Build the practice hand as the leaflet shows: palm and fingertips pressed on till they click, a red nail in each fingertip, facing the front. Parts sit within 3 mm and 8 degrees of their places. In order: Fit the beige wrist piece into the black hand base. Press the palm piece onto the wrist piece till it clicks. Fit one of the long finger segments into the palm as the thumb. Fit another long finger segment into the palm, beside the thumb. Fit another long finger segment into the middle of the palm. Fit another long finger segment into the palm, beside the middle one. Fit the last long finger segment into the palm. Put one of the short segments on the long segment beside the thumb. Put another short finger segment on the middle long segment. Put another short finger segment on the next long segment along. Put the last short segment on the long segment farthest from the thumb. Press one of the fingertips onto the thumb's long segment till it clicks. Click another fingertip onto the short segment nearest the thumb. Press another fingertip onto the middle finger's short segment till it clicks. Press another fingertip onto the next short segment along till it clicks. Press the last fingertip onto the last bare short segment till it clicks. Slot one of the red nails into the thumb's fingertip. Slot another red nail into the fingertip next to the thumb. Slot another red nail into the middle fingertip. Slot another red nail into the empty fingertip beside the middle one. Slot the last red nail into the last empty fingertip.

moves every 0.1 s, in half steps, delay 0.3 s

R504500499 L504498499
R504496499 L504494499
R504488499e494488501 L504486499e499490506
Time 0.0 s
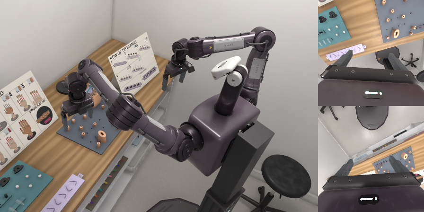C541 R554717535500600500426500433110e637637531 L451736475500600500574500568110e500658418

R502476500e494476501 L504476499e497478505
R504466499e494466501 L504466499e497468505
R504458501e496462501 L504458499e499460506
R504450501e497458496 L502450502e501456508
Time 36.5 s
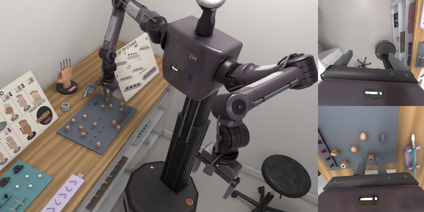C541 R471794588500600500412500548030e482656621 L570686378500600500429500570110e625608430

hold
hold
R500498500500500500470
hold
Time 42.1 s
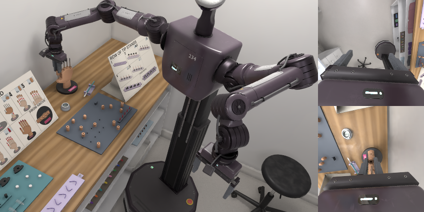C541 R398763597500600500412501548016e466665605 L570686378500600500429500570110e626608430

R504528499
R504526501
R504520501
R504512499500500502514
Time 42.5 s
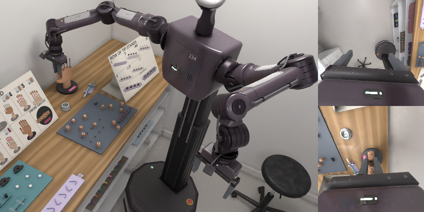C541 R398767597500600500412500548016e466666603 L570686378500600500429500570110e626608430

hold
hold
hold
hold
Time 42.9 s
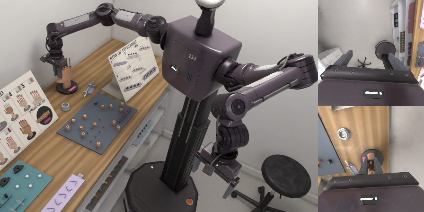C541 R398771597500600500412500548016e465668602 L570686378500600500429500570110e626608430

hold
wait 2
R504480501
R504458501
R508440499
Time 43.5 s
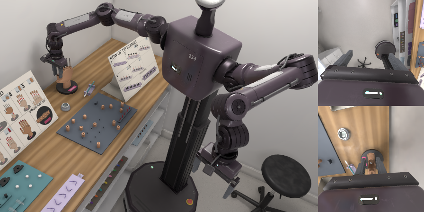C541 R398771597500600500412500548030e465668602 L570686378500600500429500570110e626608430

R519432490
R541444480
R565464469
R590488459e541474545
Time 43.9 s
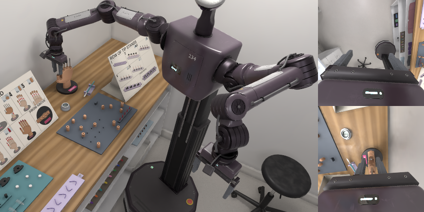C541 R399763597500600500412500548030e467665606 L570686378500600500429500570110e626608430

R607508453e543482543
R616522456e544486539
R619530459
R620536467500500498500
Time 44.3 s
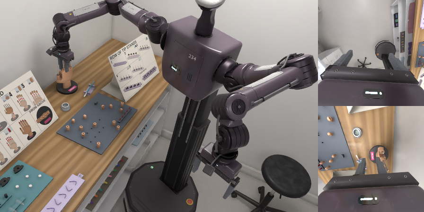C541 R412755590499600500412499548030e476657616 L570686378500600500429500570110e626608430

R619536472
R618536478
R621538485
R621538494
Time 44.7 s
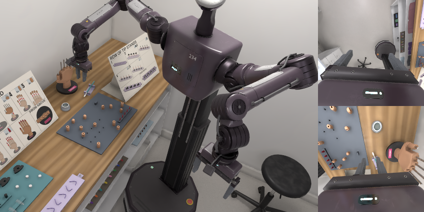C541 R438762581500600501412499548030e485654623 L570686378500600500429500570110e625608430

R620540498e514494508
R616542503
R609542506
R591540509
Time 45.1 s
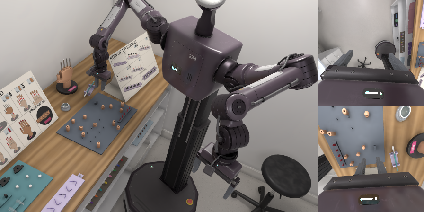C541 R461770578500600501412500548030e490650626 L570686378500600500429500570110e625608430

R571538507
R546534506
R525528505
R513520504
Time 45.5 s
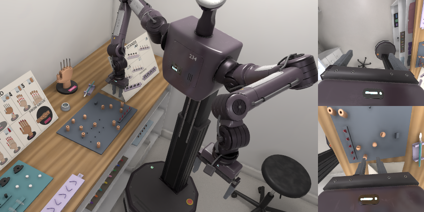C541 R488780579500600501412500548030e489650625 L570686378500600500429500570110e625608430

R504514501
R502508502
R502502502
hold
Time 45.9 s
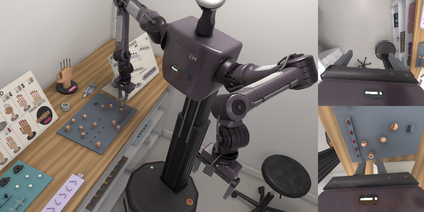C541 R494787580500600500412500548030e483654622 L570686378500600500429500570110e625608430

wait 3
R498500502
hold
hold
R502500502
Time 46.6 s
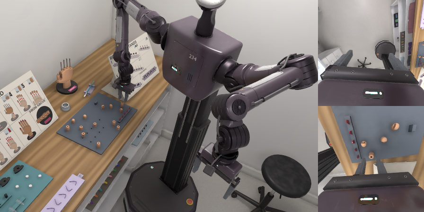C541 R494788580500600500412500548030e482655621 L570686378500600500429500570110e625608430

hold
R502502502
R502516502e481508485
R502530500e469522475
R504534499
R502530500
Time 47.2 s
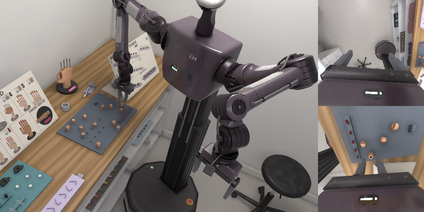C541 R494788580500600500412500548030e482655621 L570686378500600500429500570110e625608430

R502522502
R502514502
R502506502
R502502502
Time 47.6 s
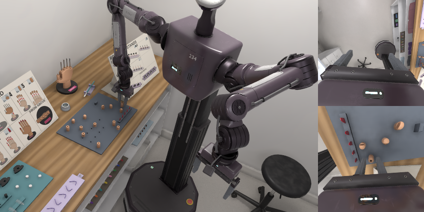C541 R494795579500600500412500548030e476660616 L570686378500600500429500570110e625608430

hold
R502500502498500500470
hold
hold
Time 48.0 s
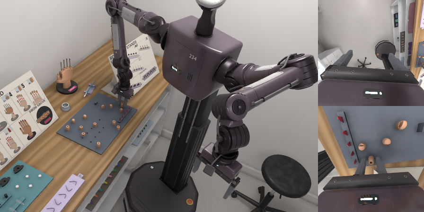C541 R494797580500600500412500548030e475662615 L570686378500600500429500570110e625608430

hold
hold
hold
hold
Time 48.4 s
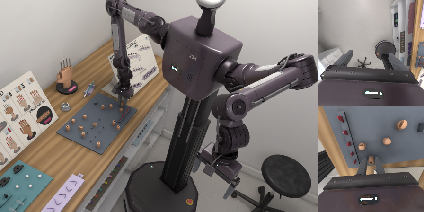C541 R494798580500600499412500548017e475662615 L570686378500600500429500570110e625608430

hold
R500480500
R495462495
R479450484
R456442470
R431446456
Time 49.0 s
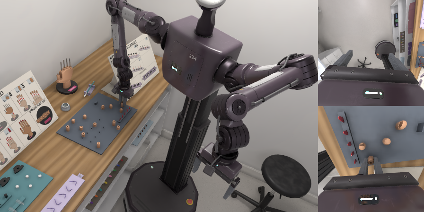C541 R494796580500600499412500548016e476660616 L570686378500600500429500570110e625608430

R411456448
R399464448
R391468453
R389468464
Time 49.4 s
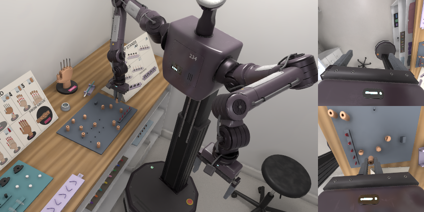C541 R484784573500600499412500548016e481654621 L571686378500600500429500570110e625608430

R389466474
R390460490
R392454508
R397448527
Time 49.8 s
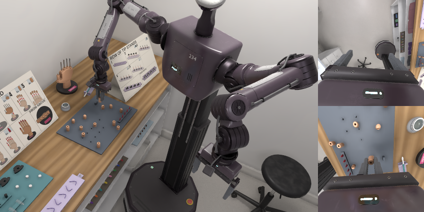C541 R460776563500600499412501548016e477658617 L570686378500600500429500570110e625608430

R405444544
R413442559
R422440570
R430440580
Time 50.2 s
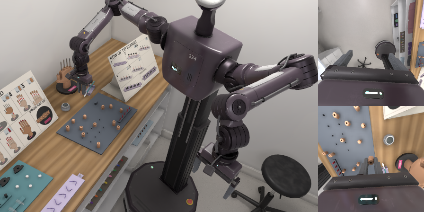C541 R436766564500600499412501548016e475659615 L570686378500600500429500570110e626608430

R436440583
R443444586502500500500
R449450585
R461462573
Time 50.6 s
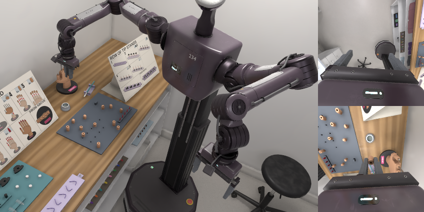C541 R417753579500600499412501548016e476657616 L570686378500600500429500570110e626608430

R471476560
R481490542
R491502528
R499508514
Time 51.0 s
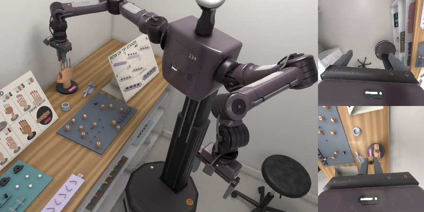C541 R405743597501600499412501548016e474658614 L570686379500600500429500570110e626608430

R503510504
R504506499
hold
hold
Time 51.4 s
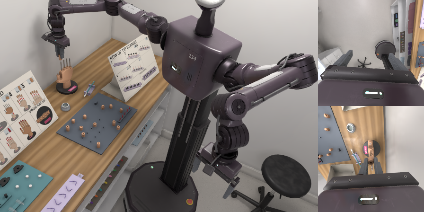C541 R402743604501600500412501548016e473659613 L570686378500600500429500570110e626608430

hold
hold
hold
R506496497
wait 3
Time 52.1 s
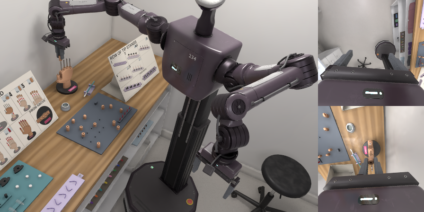C541 R402744604501600500412501548016e473659613 L570686378500600500429500570110e626608430

R502502502
R502506502500500502500
R504508501
R504506501
R504504501
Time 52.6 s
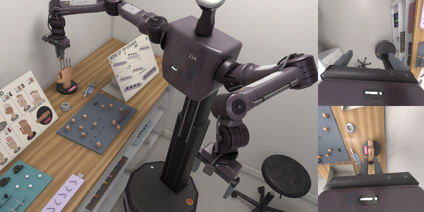C541 R402744604500600500412500548016e473659613 L570686378500600500429500570110e626608430

R504506499
R504508501
R502506502
hold
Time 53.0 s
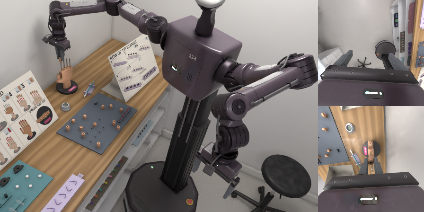C541 R402746604500600500412500548016e473659613 L570686378500600500429500570110e626608430

hold
hold
hold
hold
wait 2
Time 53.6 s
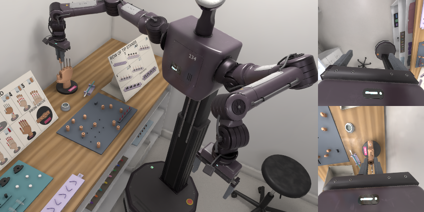C541 R402747604500600500412500548016e473659613 L570686378500600500429500570110e626608430

R502512502
R502528502
R502542502
R502546502
R502540502
R502528502
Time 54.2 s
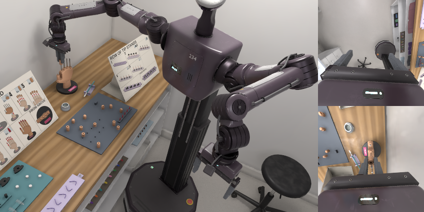C541 R402752604500600500412500548016e472659612 L570686378500600500429500570110e626608430

R503518504
R502512502500500502514
hold
hold
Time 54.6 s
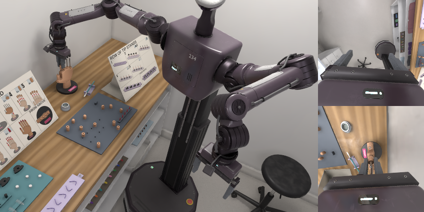C541 R402759604500600500412500548016e470662610 L570686378500600500429500570110e626608430

hold
R504498499
hold
hold
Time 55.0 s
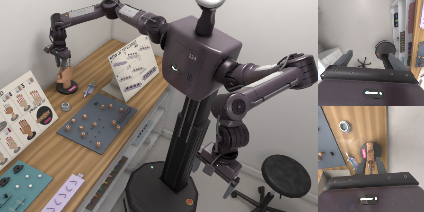C541 R402761604499600500412499548030e470662610 L570686378500600500429500570110e626608430

hold
hold
R502480502
R504458501
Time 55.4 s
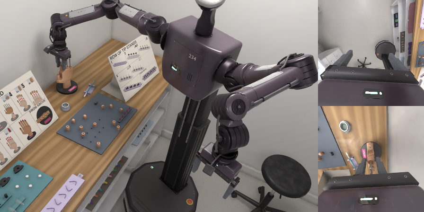C541 R402761604499600500412499548030e470662610 L570686378500600500429500570110e626608430

R506440501
R507432497
R520444486
R538466473500498498500
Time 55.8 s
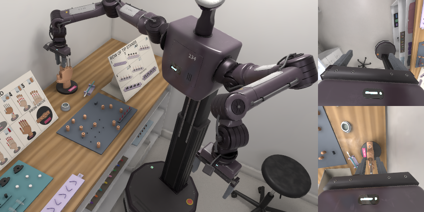C541 R402755604499600500412499548030e471660611 L570686379500600500429500570110e626608430

R561490456500492498500
R580510440500488500500
R593526432500484500500e534488528
R598534429498482500500
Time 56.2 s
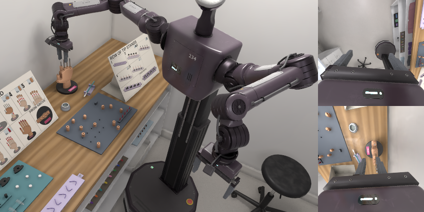C541 R407745600500600500412500547030e476656616 L570686378500600500429500570110e626608430

R598538427498482500500
R598544429500482498500
R596544427500482498500
R596544427500482498500
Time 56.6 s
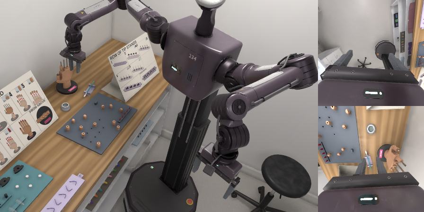C541 R425751586499600500407499537030e484653622 L570686378500600500429500570110e626608430

R597546429498482500500
R597546431498482500500
R597546431500480500500
R593546430500480500500
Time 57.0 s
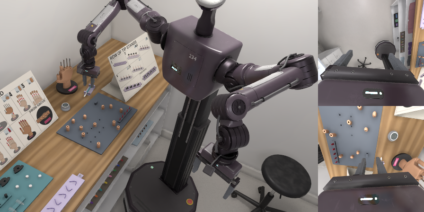C541 R449762568500600500402500522030e483653622 L570686378500600500429500570110e625608430

R591548432500482500500
R587550435498484500500
R573548446498488498500
R557542459500492498500e465544445
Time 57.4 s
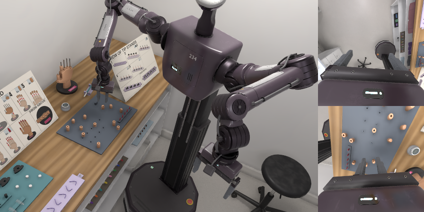C541 R468772554500600500400500509030e474659615 L570686378500600500429500570110e626608430

R536536477500496500500e479536455
R520528486e489526472
R511522496
R502514500
